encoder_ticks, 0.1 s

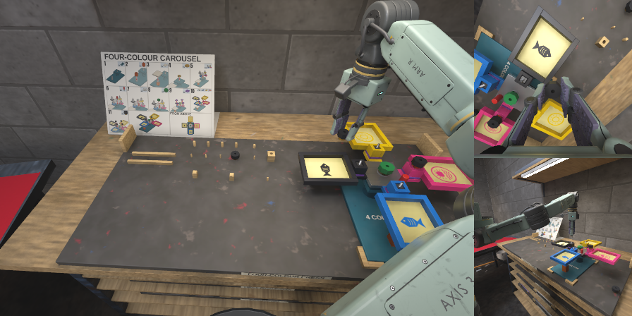R joints 65 106 -77 77 -76 106 -111, 740 -241 202, -1 1 -100, 81 59 0, 27. Torso joints 618. Base. Camera 239 6 553, 73 5 -68, 7 -100 0
2792,3252,1170,2921,1178,3254,784,27,618,0,0,2048

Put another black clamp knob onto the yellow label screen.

2789,3251,1159,2817,1143,3261,621,1,618,0,0,2048
